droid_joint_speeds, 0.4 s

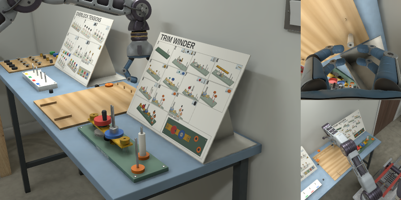R joints 99 48 61 -9 75 23, 160 -678 905, -15 8 -99, -50 -87 0, 28, tips 19 -22 130, 18 22 131, -18 21 130, -18 -22 131. Torso joints 300. Base. Camera -1006 -37 1335, 81 -47 -35, -51 -86 -4

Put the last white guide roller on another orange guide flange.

[0.02, 0.04, 0.10, -0.01, -0.14, 0.01, 0.78, 0.000, 0.000, 0.000, 0.000, 0.000, 0.000, 0.000, 0.000, 0.000, 0.000, 0.000, 0.000, 0.000, 0.000, 0.000, 0.000]
